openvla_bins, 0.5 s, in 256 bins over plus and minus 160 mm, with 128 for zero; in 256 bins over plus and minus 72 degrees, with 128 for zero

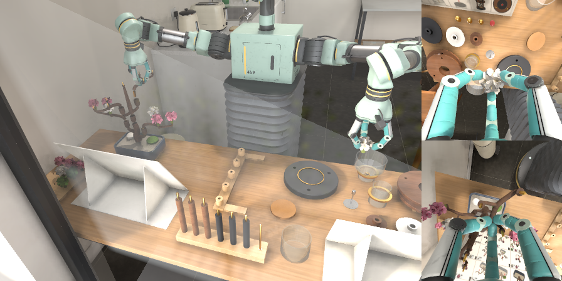R -298 -251 1301, 4 74 67, 80 37 -46, 4, tips 0 -9 142, 9 5 145, -9 6 146. L 457 5 906, 8 82 57, -96 22 -19, 34, tips 0 25 146, 23 -13 146, -21 -12 146. Base. Camera 1577, -8 -82 -57

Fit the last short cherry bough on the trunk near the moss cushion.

126 131 129 127 138 123 28 128 127 129 128 128 128 129 127 127 128 128 128 128 128 128 34 128 128 128 128 128 128 128 128 128 128 128 128
